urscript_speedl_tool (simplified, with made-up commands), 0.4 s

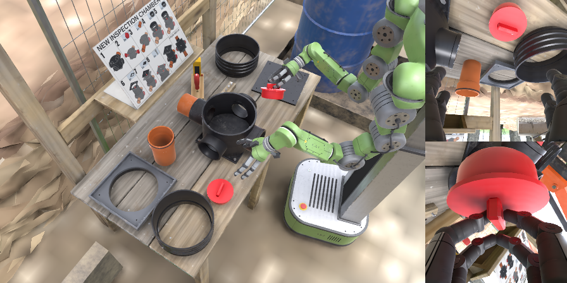R 301 1245 1178, -79 39 -48, 14 -65 -75, 9, tips 19 -10 146, 18 16 146, -18 6 144, -18 -6 144. L 119 1186 701, -61 79 6, -11 0 -99, 126, tips 18 74 147, 18 -74 147, -18 -74 147, -18 74 147. Base. Camera 1474, 0 83 55, 100 0 0

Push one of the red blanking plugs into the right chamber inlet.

right: speedl(in_tool([-0.086, -0.044, -0.013, -0.12, -0.30, 0.59]), a=5)
right: rq_move(255)
right: set_thumb([0.001, -0.003, 0.001])
right: set_index([0.000, 0.006, 0.003])
right: set_middle([0.000, 0.006, 0.003])
right: set_ring([0.000, -0.006, 0.003])
left: speedl(in_tool([0.000, 0.000, 0.000, 0.00, 0.00, 0.00]), a=5)
left: rq_move(0)
left: set_thumb([0.000, 0.000, 0.000])
left: set_index([0.000, 0.000, 0.000])
left: set_middle([0.000, 0.000, 0.000])
left: set_ring([0.000, 0.000, 0.000])
set_base([0.000, 0.000, 0.000])
